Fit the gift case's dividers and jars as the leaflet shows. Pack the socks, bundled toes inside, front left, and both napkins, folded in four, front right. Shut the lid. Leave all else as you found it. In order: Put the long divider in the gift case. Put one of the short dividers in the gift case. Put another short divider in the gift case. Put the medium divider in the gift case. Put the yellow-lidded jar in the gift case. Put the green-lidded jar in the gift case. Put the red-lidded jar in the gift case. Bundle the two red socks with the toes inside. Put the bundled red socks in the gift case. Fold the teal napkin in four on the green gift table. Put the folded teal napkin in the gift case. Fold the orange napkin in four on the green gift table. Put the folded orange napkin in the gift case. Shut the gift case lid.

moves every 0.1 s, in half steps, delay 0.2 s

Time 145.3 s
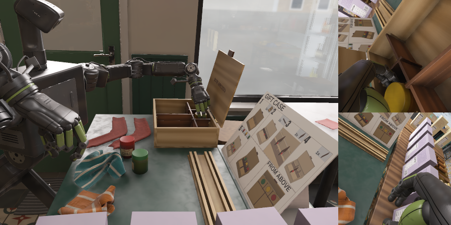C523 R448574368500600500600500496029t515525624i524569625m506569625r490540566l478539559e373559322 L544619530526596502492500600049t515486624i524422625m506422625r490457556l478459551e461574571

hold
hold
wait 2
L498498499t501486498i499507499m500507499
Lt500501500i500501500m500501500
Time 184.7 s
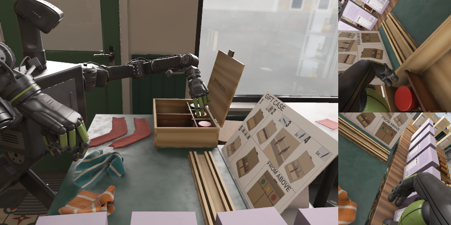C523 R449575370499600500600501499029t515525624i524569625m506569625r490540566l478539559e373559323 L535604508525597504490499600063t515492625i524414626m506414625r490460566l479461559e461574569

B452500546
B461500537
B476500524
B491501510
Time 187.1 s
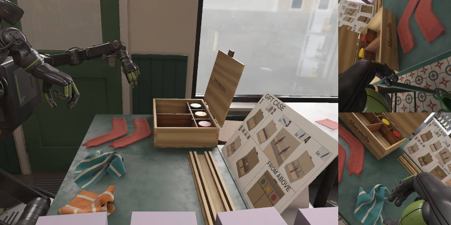C523 R419574439500600500594500534029t515525624i524569625m506569625r490540566l478539559e367559368 L452603599523597512456500590063t515492625i524414626m506414625r490460566l479461559e363574629

R511510517500494500500 L504500483499502502500t500491500i500510500
R519518529500490500500 L510500470498506503500t500496500i500505500m500505500
R529524540500488500500 L513500458498508506500t500497500i499504500m500505500
R536530547500486500500 L517502449498508506500t500499500m500501500
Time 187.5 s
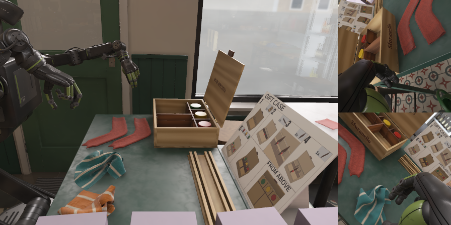C523 R420575441500600500593500536040t515520624i524575625m506575625r490540566l478539559e368558368 L453603597523597511456500590054t515487625i524420626m506418625r490460566l479461559e364574629

R538534551500482500500 L517504444498510506500t501490499i499506499m500504499r500500499l500500499
R539534554501482498500 L518502443497510508500t500497500i500502500m500502500r499500500l500501500
R538534556501482498500 L517500442497508508500t501489498i500505499m500507499r500500498l500500499
R537534553501482498500 L517500442497510505500t500503500i501498500m500500501r500500501l500500501
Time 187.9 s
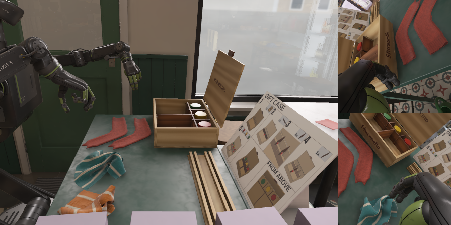C523 R428582451499600499589501546044t515517624i524577625m506576625r490540566l478539559e377555372 L456604586519598509463499593045t515483625i523425625m506422625r490460566l479461559e372575626

R537534553501482498500e550492530 L515502443497510505500
R537534553501484498500e550494533 L514504445498510506500
R536534555501484498500e551496536 L514506445498510506500
R535536552502484501500 L513512447497508508500
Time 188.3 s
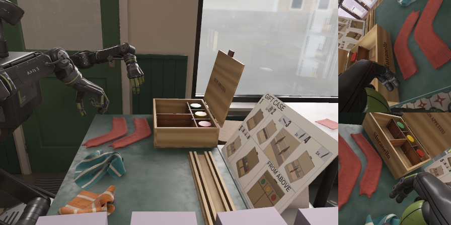C523 R437590463500600499582501558044t515517624i524577625m506577625r490540566l478539559e389553378 L460605573514599505469500595041t515480624i524425625m506424626r490460566l479461560e382577620

R535540549500484500500 L513518447497508508500
R532546542501486498500 L513524451498510506500e533504471
R528552537501488498500 L512530453498510506500
R523556531501490498500 L511532454498508506500
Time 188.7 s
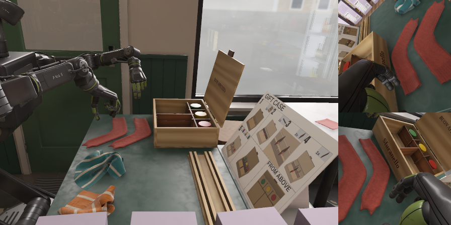C523 R445598475499600499574501568044t515517624i524577625m506577625r490540566l478539559e400553387 L463608561509600503476499597044t515482624i524424625m506424626r490460566l479461560e391578614

R520560528501492498500 L511536457498508506500
R518560524501494498500 L511534462498508506500
R517554521501494498500e522520524 L509528465498506506500
R512538515 L506520473498504503500
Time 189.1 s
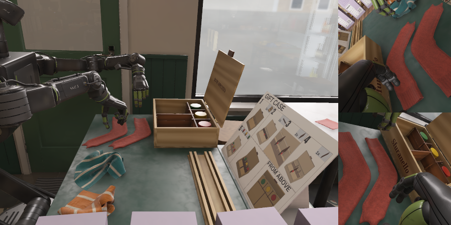C523 R451611483499600500568501573044t515517624i524577625m506577625r490540566l478539559e408559393 L466615551504600501483499599044t515482624i524424625m506424626r490460566l479461560e398580607

R505522510500498500500 L502512482499504502500
R501510506 L498504492
hold
hold
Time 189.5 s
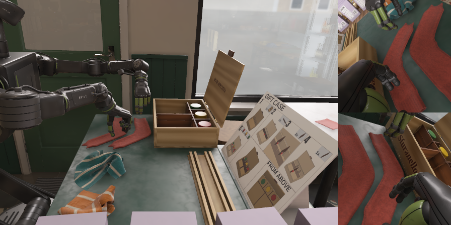C523 R454621486500600500565500576044t515517624i524577625m506577625r490540566l478539559e411562397 L468621545500600500487500599044t515482624i524424625m506424626r490460566l479461560e402583602

hold
hold
R498502499 L498504499
R500508500 L499510497
R501518503 L500520493
